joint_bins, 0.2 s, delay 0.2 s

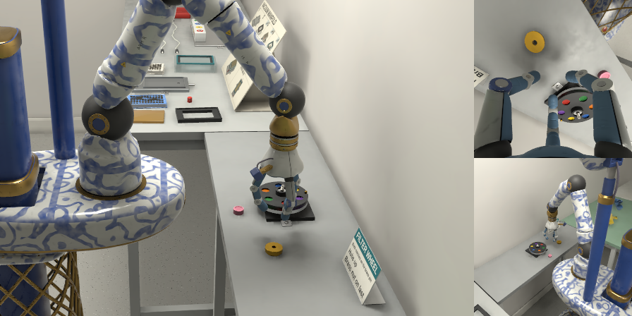R joints 19 20 0 119 1 41 -123, 429 -125 75, 0 0 -100, -24 97 0, 48, tips 0 -32 147, 27 16 147, -28 16 147. Torso joints 543. Base. Camera 161 -1380 817, 12 89 -44, 99 -12 4

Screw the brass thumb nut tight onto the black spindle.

136 133 127 126 129 125 118 86 128 128 128 128 128 128 128 128 128 128 128 128 128
